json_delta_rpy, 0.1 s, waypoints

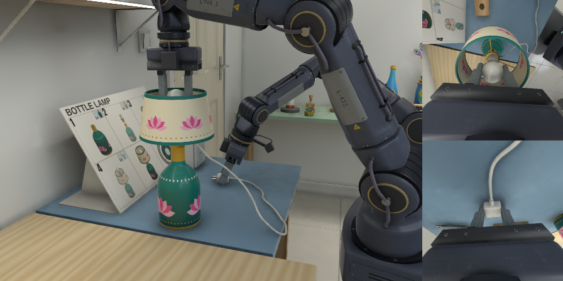R 543 59 21, 34 18 -92, -48 88 0, 35. L 505 316 291, 0 0 -100, -92 -39 0, 43. Camera -24 948 440, 54 -79 -28, -83 -56 -1

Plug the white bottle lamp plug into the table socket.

{"right": {"position": {"x": 26.3, "y": -28.7, "z": 27.6}, "rotation": {"roll": 0.1, "pitch": 0.1, "yaw": 0.1}, "grip": 0.00}, "left": {"position": {"x": -0.2, "y": -0.1, "z": 0.9}, "rotation": {"roll": -0.1, "pitch": 0.0, "yaw": -39.3}, "grip": 0.30}}
